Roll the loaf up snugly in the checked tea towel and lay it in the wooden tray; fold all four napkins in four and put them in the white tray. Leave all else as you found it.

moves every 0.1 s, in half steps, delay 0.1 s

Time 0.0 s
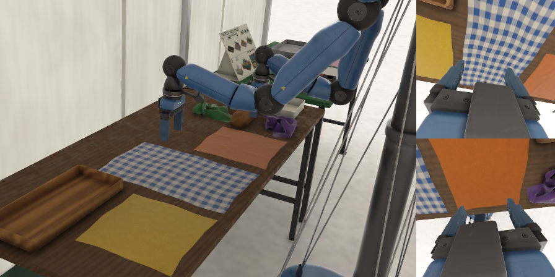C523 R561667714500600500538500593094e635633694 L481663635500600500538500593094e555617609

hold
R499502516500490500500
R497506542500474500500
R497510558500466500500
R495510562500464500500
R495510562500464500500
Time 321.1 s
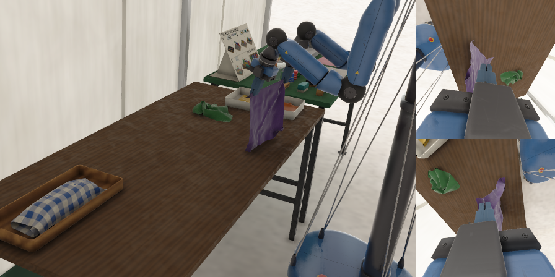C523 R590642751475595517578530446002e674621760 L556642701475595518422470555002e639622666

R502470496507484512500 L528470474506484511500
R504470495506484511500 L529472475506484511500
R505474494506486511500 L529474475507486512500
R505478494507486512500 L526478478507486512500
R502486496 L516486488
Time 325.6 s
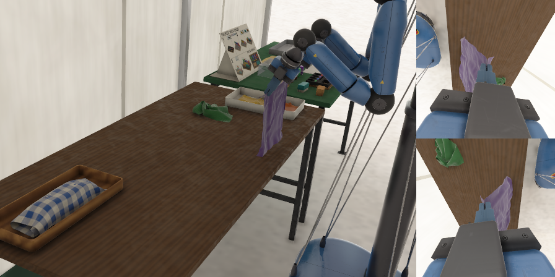C523 R589633732460590519581544462002e677622744 L563633676460590519419456538002e652621644

hold
hold
hold
hold
hold
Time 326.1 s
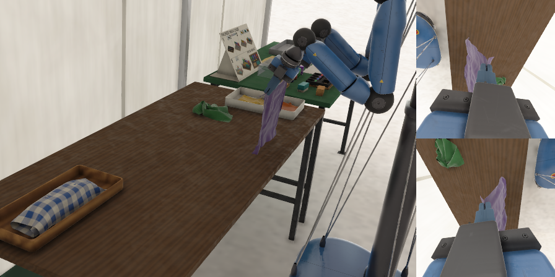C523 R589633731460590519581544462002e677622744 L563633675460590519418456537002e652621644

hold
hold
hold
hold
hold
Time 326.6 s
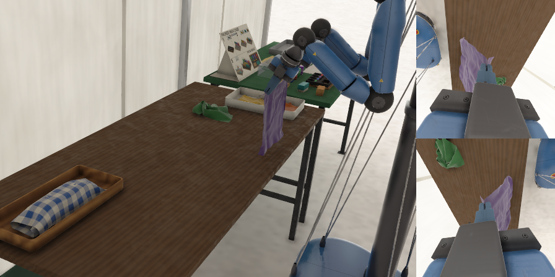C523 R589633732460590519581544462002e677622745 L563633676460590519419456538002e652621644

hold
hold
hold
hold
hold
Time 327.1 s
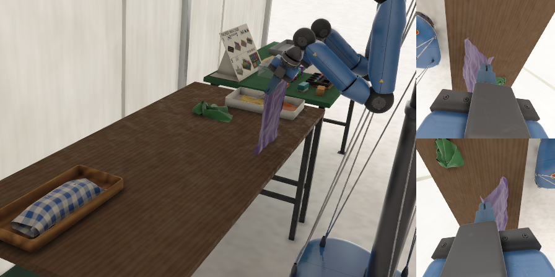C523 R589633732460590519581544462002e677622744 L563633676460590519419456538002e652621644

hold
hold
R522512506 L521512504
R544524514499500498500 L541524511499500498500
R552528518 L549528510
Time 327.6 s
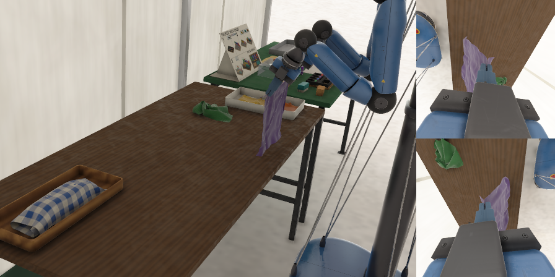C523 R594636733461590518582543462002e683622747 L567636677461590518418457538002e657620642

R549530515 L547528509
R546530510499500498500 L543530507499502498500
R542530505 L538532503
R538532503499502496500 L536532500500500497500
R537532502 L537532499499500496500
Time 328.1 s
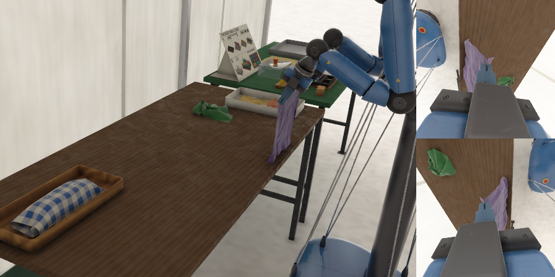C523 R606644736462591518582542461002e698621752 L579644679462591518418458539002e668616633

R536532500498500497500 L536532497496500495500
R536532500496498495500 L534532499498500497500
R536534500498500494500 L533532497499500496500
R530532497 L529530495
R516518498 L516518495499500498500
